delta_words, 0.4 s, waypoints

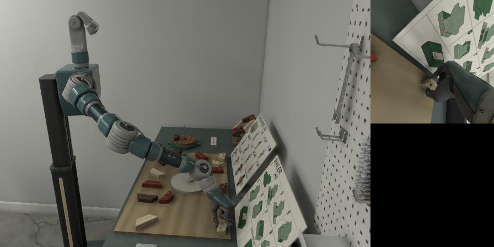R 142 757 937, -9 93 -35, 96 -1 -28, 13, tips 15 28 124, 15 67 125, 7 43 70, -10 40 62, -21 40 56. Base. Camera 1648, 0 35 94, 100 0 0

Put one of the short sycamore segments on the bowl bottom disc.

R left 1 up 21 away 6 close 13t502516496i503485495m500500495r500500495l500500496 B500500500
